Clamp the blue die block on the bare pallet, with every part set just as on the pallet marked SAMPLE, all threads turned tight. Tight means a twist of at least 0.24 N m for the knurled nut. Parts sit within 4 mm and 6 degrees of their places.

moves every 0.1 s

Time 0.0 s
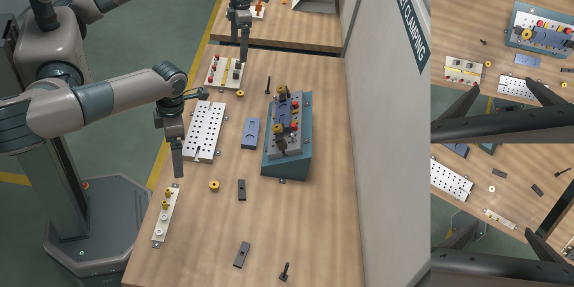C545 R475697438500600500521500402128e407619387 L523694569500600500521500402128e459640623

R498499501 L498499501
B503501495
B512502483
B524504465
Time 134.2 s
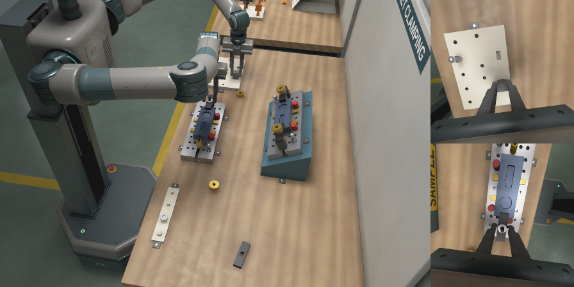C545 R497747559500600500401500517034e483661477 L525758619500600501599500485028e475667683

R499478496 L499494499500500500500
R500473489 L498486497
R501477478 L496477491
R503484468 L493473481
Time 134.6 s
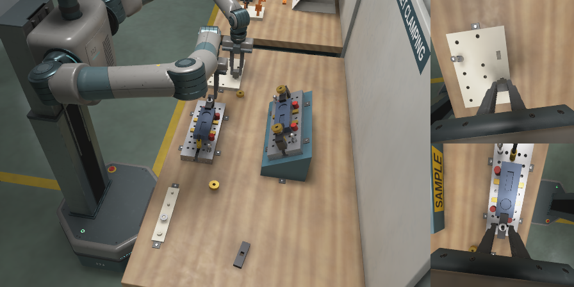C545 R497739557501600500401501517034e481657474 L525755618500600500599500485028e474666683

R505493458500500500510e491496463 L489473470
R507500448e489501457 L486476459
R508505440500501500500e485502449 L482478450
R509506435500502500500 L479478443
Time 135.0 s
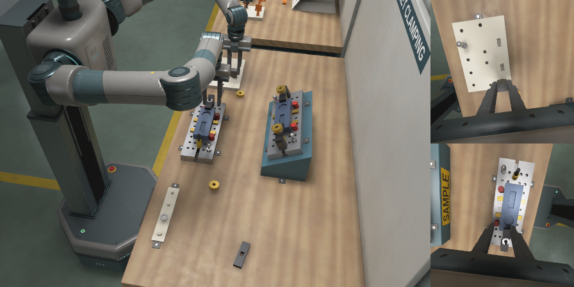C545 R500738542501600500402501517044e478656460 L522747607500600501599500485028e479662677

R509507432500503500500 L477478438e526484460
R509507431500503500500 L477477436e526481456
R509507431500503500500 L477478435e526481452
R509507431500503500500 L476478435e525483448
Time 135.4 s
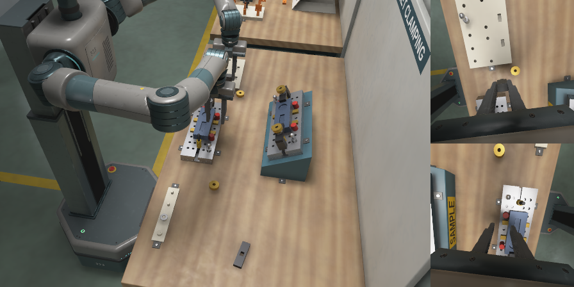C545 R503741520501600501402501520044e471658442 L515740586500600501599500485028e487656664

R510507431499504500500 L476479434e524485445
R509507431499504500500 L476480434e522487444
R510507431499504500500 L476485433499501500500e520488441
R509506431500503500500 L476489433e518490438
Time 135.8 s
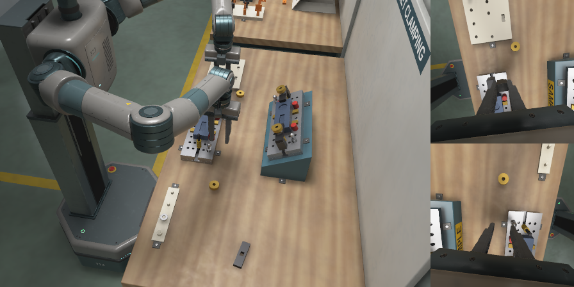C545 R507743497501600500403500524044e461660427 L508734565500600501599500485028e494651646

R509507431500503500500 L476494433
R509507432500503500500 L476496433
R510507432499503500500 L475497432
R510506432499503500500 L475497433
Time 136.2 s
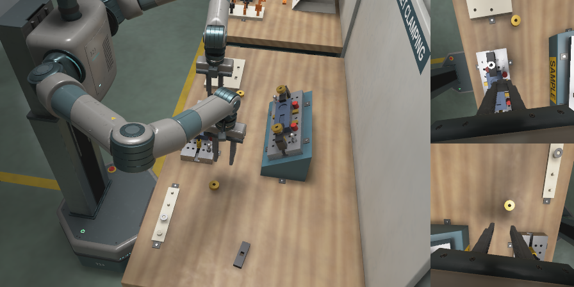C545 R511746475500600501404500528044e452663415 L501733542500600501599500484028e499648625

R510506432499503500500e477507478 L475497433e503498430
R510506432499503500500e478506481 L476496433e500499431
R510506433499503499500e481506484 L476497434e496499431
R510506433499503499500e483508486 L476497435e493501431
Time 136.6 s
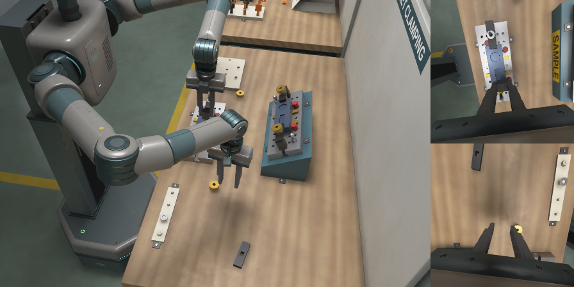C545 R515748452500600501405500531044e444665407 L493732520500600501599500484028e500647602

R509507433499504499500e485508488 L478501440
R510507433 L481505448
R510506433499504500500 L485514461
R510506433 L490523476
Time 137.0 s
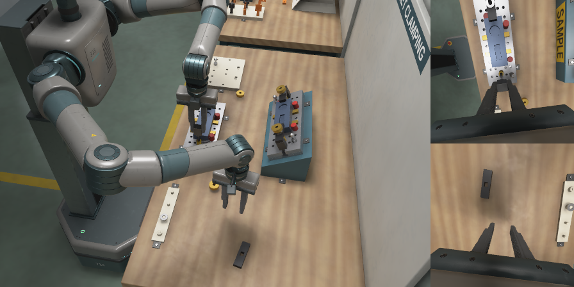C545 R519751430500600501406500534044e438668403 L487734501500600501599500484028e498649584

R510506436499503500500 L495532489
R508506441 L498537497
R508506449499502499500 L499537500
R506509457 L499533502
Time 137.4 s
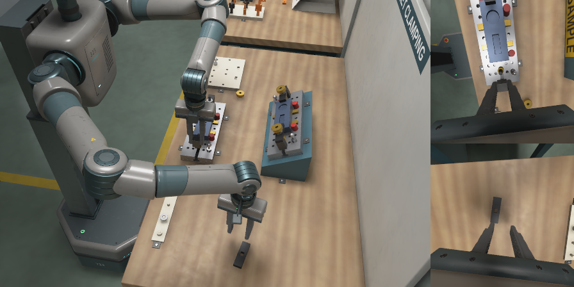C545 R522754409500600501407499537044e438671403 L486746498500600500599500484028e498656579

R505512466 L499523502
R504516476 L499513502
R502514486
R500509494
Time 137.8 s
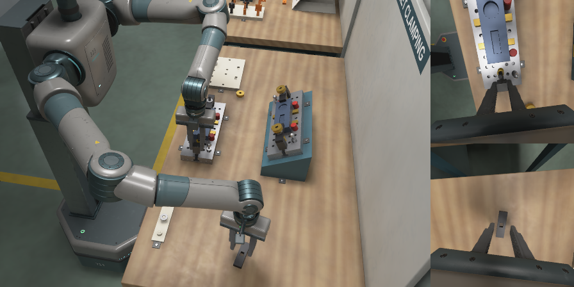C545 R524759400500600501407500538044e439675404 L486752498500600500599500484028e499660579

hold
hold
hold
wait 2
R499498503 L499499502
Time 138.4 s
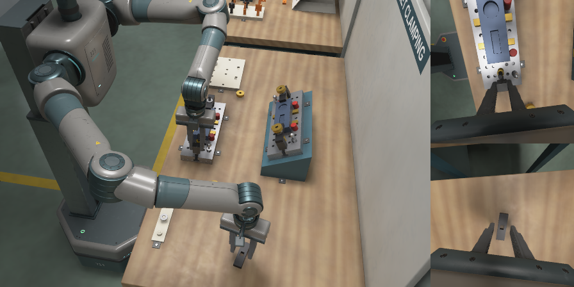C545 R524760399500600500407500538044e439675404 L486752498500600500599500484028e499660579

R499498504 L499499503
hold
hold
hold
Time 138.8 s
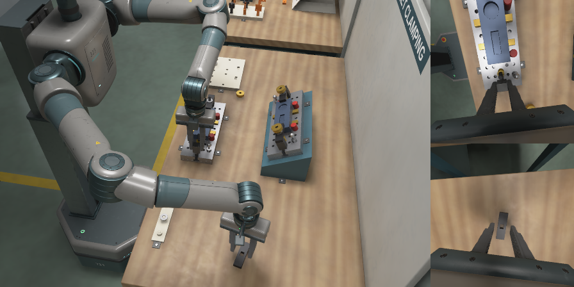C545 R524760400500600500407500538044e439675404 L486752499500600500599500484028e499660579

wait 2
L500500502500501500500
L500502502
L500504502
L499505501
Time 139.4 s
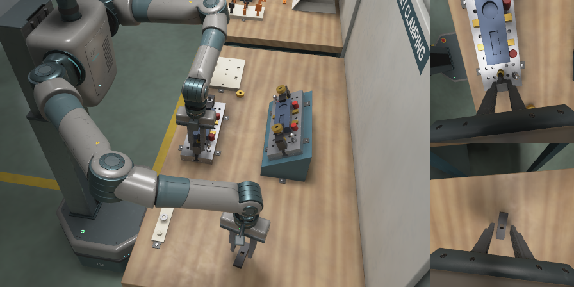C545 R524760400500600500407500538044e439675404 L486753499500600500599500483028e499661579

L499505501
L499504501
hold
hold
hold
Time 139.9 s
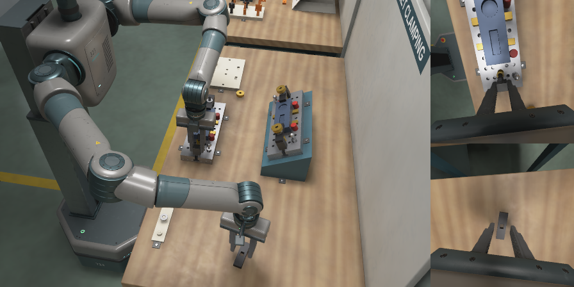C545 R524760400500600500407500538044e439675404 L486755499500600500599500483028e499662579

R500505501 L499500501500500500510
R501512501500499500500
R500516502
R500515502 L499498501
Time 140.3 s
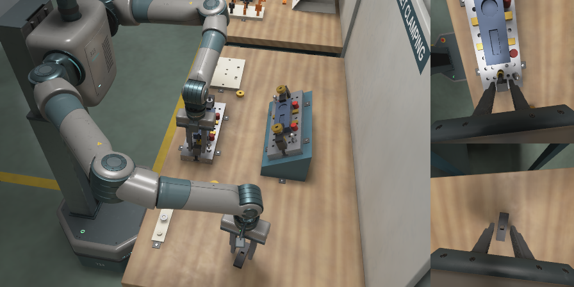C545 R524763400500600500407500537044e440677404 L486755499500600500599500483038e499662579

R499509502500500500500 L499490501
R499504501500500500460 L499480501
R499500501500500500460 L499469501
R499498501500500500473 L499463502
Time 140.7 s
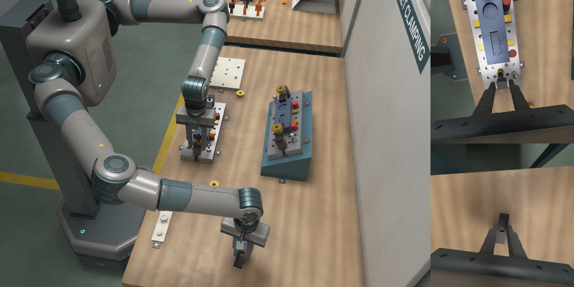C545 R524766400500600500407500537025e441678405 L486750499500600500599500483038e499659580

L500461506
R499497502 L501464513500501500500
R498490505 L502473526500504500500e502481523
R496482510 L504482539500508500497
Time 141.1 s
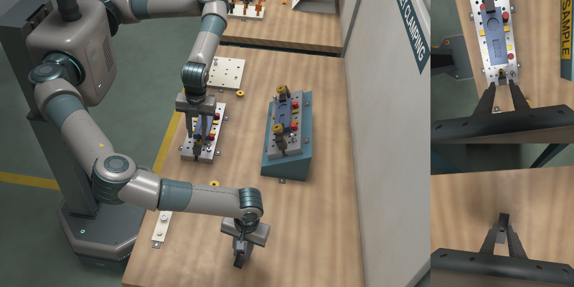C545 R524765400500600500407500537026e441678405 L487739502500600500598500482038e499652584

R493475521e496485497 L505491554500515500500e504493528
R488474533e493483495 L507496564500520500500e509500559
R483476548 L507500570500523500500e508505566
R479478558500499501500 L508501573500524501500e505506571
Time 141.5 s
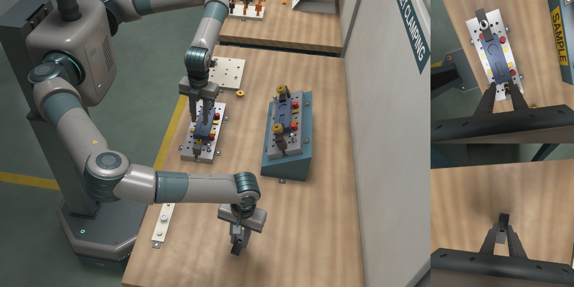C545 R521758409500600500407500537026e437672402 L489737520501600500593499463035e501650602

R478480566500497501500 L507501573501525501500
R477481567501496501500 L507501572501525501500
R476482568501495500500 L507501572501525500500
R476482568501495500500 L507501572500525500500
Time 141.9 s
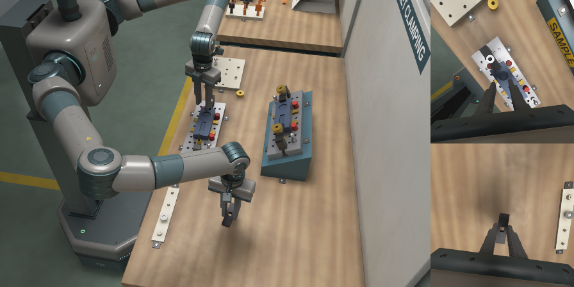C545 R514752430500600500406500534026e435668401 L491738544500600500579500438035e500651626

R476482569501495500500e509489508 L508501572501525500500e485508571
R477482569501496501500 L508501572501525500500e480507571
R477482569501496501500 L508502572501525500500e475506570
R477483569500495501500 L508502572501525500500
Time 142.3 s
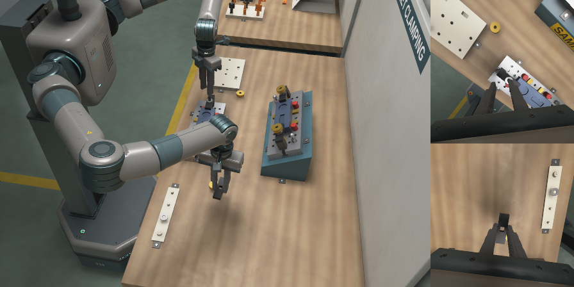C545 R507747452500600500404500529026e438664403 L494738567500600500558500419035e494654650

R477482569500495500500 L507503572501525500500
R477482569500495500500 L507503571501525500500
R476482568501495500500e528487524 L507504572501525500500e460514561
R476483568501495501500e530486528 L508504571501525500500e457513559
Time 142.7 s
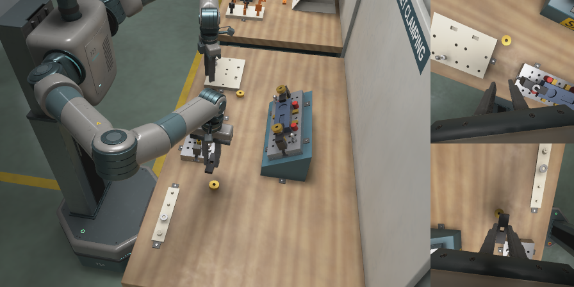C545 R499742474501600500403501523026e445661409 L497739590500600500533500406035e481658673

R476483568501495501500e532485532 L508504571501525500500e454511556
R477484567500496501500 L508504571501525500500
R479487562500496500500 L507504571501525500500
R481492554 L507504570501524500500
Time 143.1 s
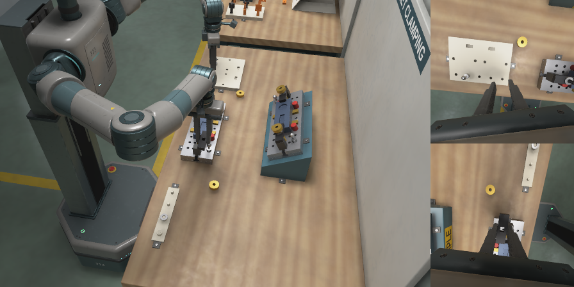C545 R492737496500600499402500518026e455656420 L499741614500600500505500400035e465662691

R485502540501498500500 L507504567501521500500
R489509525 L507504563501517500500
R494510512 L506506554
L504509545501505500500
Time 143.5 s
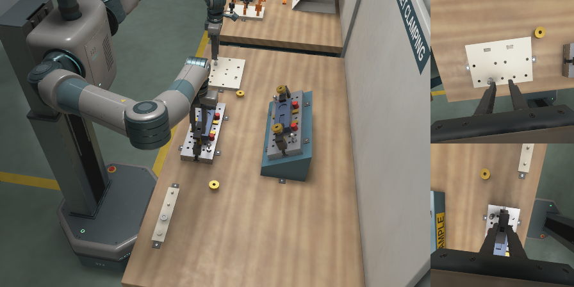C545 R488739507500600500401500517026e461656427 L502743635500600500484500401035e450668702

L503513532
L501516521
L500512511
hold
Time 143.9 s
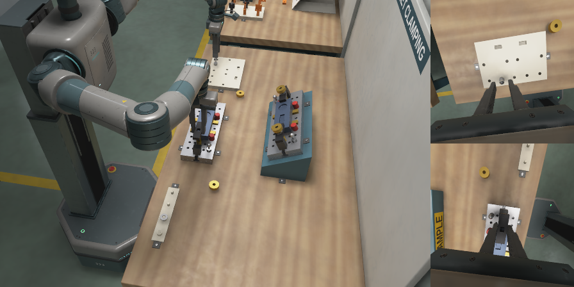C545 R488739507500600500401500517026e461657427 L503748644500600500483500401035e445671705

L499501501
Le503496498
hold
hold
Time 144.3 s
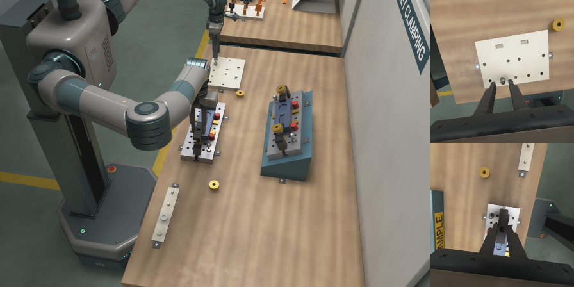C545 R488739507500600500401500517026e461657427 L502748644500600500483500401035e444670705

hold
L499499499
hold
R499499499
R499499497 L498499498
L498499497
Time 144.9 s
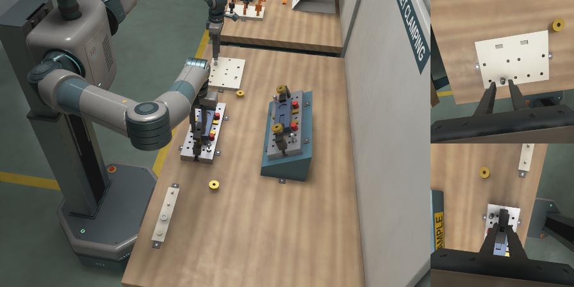C545 R488739507500600500401500517026e461657427 L502748644500600500483500401035e444670705

hold
L499498498
hold
hold
R498502500
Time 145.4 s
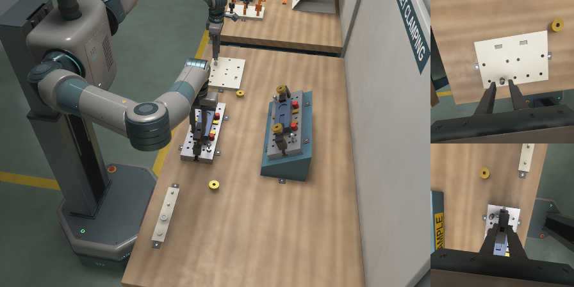C545 R488739506500600500401500517026e461657427 L503748644500600500483500401035e445670705

R498504499
R498506499
R498505499
R498504499
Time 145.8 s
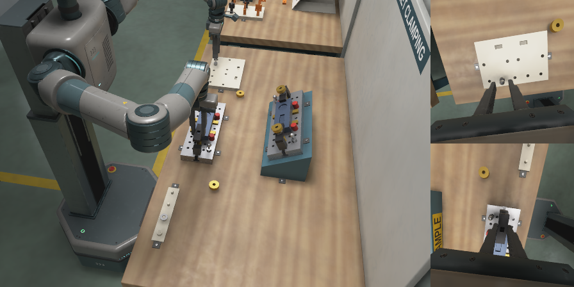C545 R488741506500600500401500517026e461658427 L503748644500600500483500401035e445670705

R499504500
hold
hold
R499499499
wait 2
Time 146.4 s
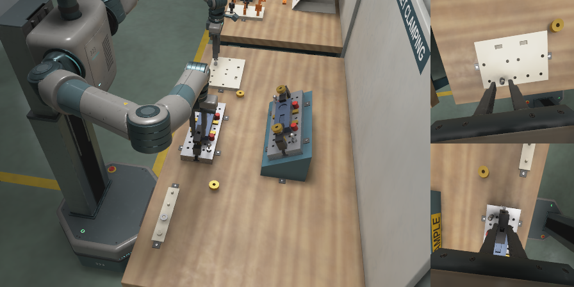C545 R488743506500600500401500517026e462659427 L503748644500600500483500401035e445670705

R498507499 L498507500
R498515499e503507503 L497516501
R498520499 L496526501
R499517500 L497529500
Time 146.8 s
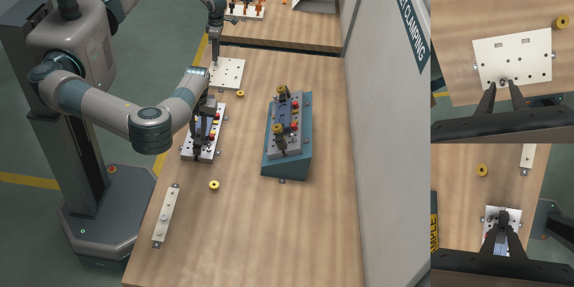C545 R488747506500600500401500517026e462661427 L502754644500600500483500401035e445671705

R499510499 L498527499499500499500
R499505499500500500510 L499521499
L499513500
hold
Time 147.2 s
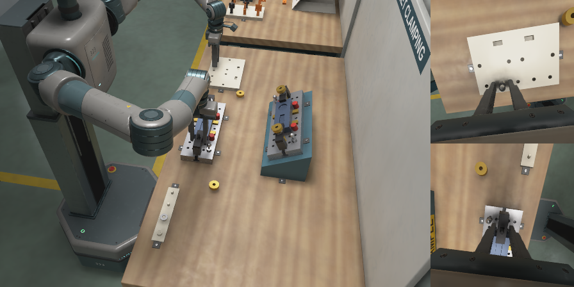C545 R488749506500600500401500517036e462662427 L502761644500600500483500401035e445673705

hold
hold
L499498499500500500466
hold
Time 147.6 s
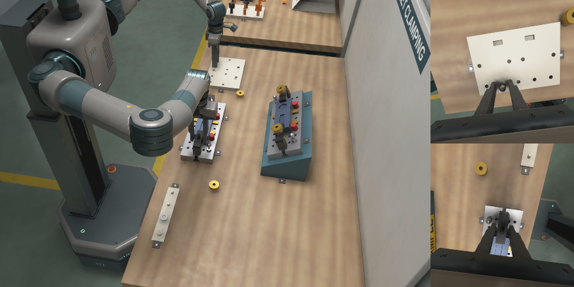C545 R488750506500600500401500517036e463662427 L502761644500600500483500401019e445674705

hold
hold
R499498500
R499491500
R499482499 L499497499
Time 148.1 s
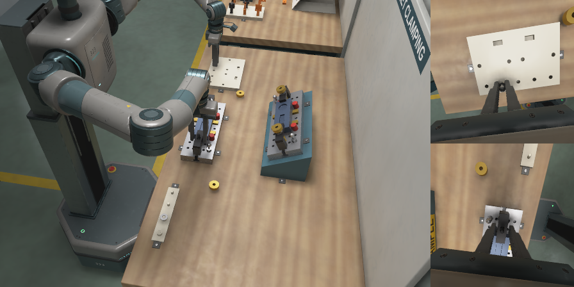C545 R488748507500600500401500517036e463662427 L502761644500600499483500401017e445673705

R498472497 L499490499
R496467493 L498482497
R492472482 L497476490
R488482469500500500506 L495474481
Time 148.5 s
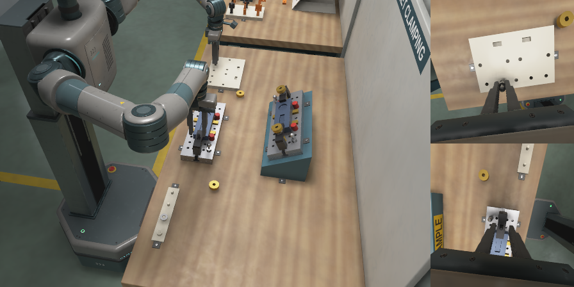C545 R487739504500600500401500517039e460657425 L502756643500600499483499401017e445673705

R483495454e466499463 L493477470e519488489
R480504443e457505456 L492480461
R477510437e451509454 L489485451501501500500
R476511436e446514453 L488486443500503500500
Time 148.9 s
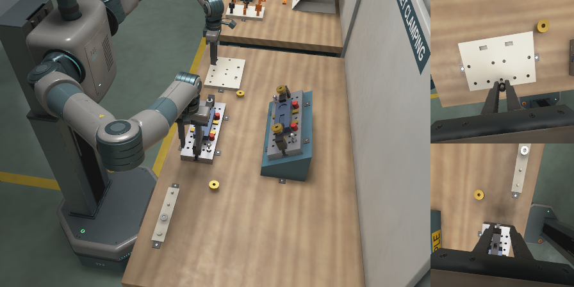C545 R481740486500600500401500517042e447658412 L499750630501600500483500402017e452669701

R476512436e444514457 L486487437500505500500
R477513436e441516459 L486487435500506501500
R477513436e440514464 L485487434500507501500
R477513436 L486486434499507500500
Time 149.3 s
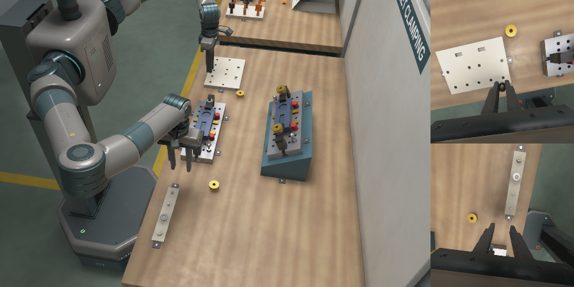C545 R474745465500600501401500517042e428662397 L496746609500600501476501403017e467664690

R476513436 L485487434499508500500
R476513437 L485487435499508500500
R477513440 L486487435499508500500e542486442
R479513445 L486488436499508500500e539486438
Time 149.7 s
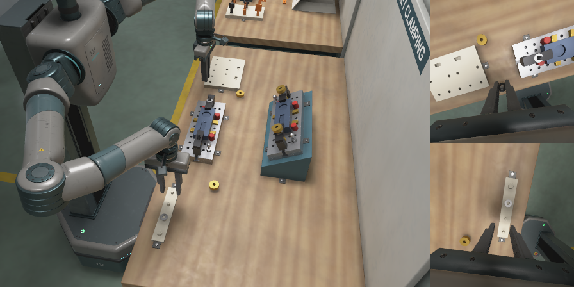C545 R467749444500600501401500517042e406668388 L491742587501600500468500405017e482660673

R483513453 L487490438499508500500e535488437
R486515461 L487494443500507500500e531493441
R490517473 L489502452499506500500e524498449
R493518483 L491511463499505500500
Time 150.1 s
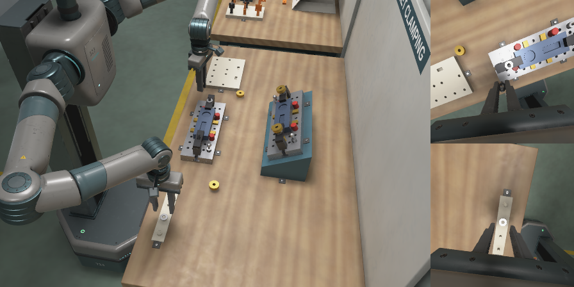C545 R463755431500600501401500517042e393671385 L488741569501600501460501408017e493656653

R496513492 L494522477
L497529488
R499501500 L499530495
L499526499
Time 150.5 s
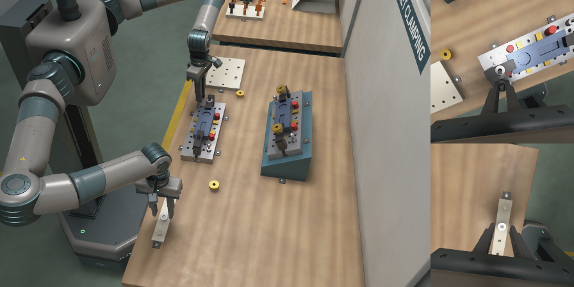C545 R462757430500600500401500517042e392673385 L487750564500600500458500409017e497661646

L499517500
L498508501500500500500
L499502501
hold
hold
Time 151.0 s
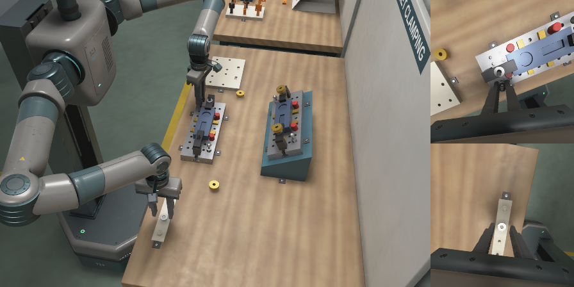C545 R462757430500600500401500517042e392673385 L487753564500600500458500409017e497665645

hold
hold
R500498503 L500499503
hold
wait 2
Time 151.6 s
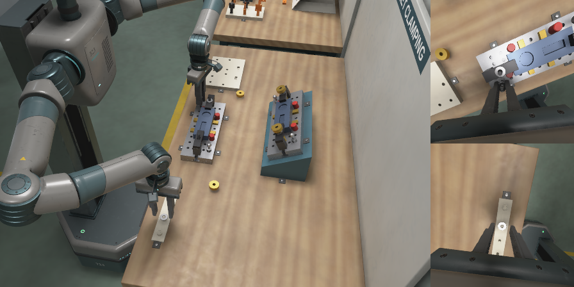C545 R462757430500600500401500517042e392673385 L487753564500600500458500409017e497665646

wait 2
L499501501
L499503501
L499505501
L499506501
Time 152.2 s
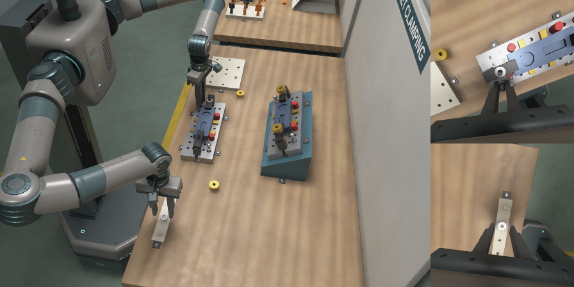C545 R462757430500600500401500517042e392673385 L487754564500600500458500409017e497665646

L499506501
L499506501
L499506501
L499506501
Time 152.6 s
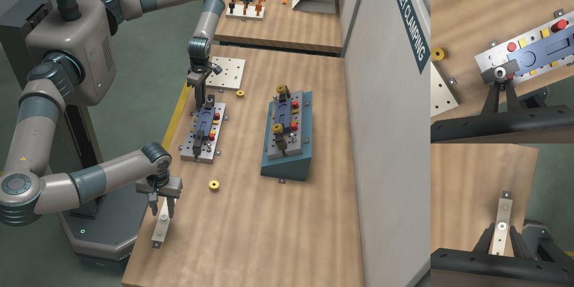C545 R462757430500600500401500517042e392673385 L487756564500600500458500409017e497667646

L499505501
L499505501
L499504501
hold
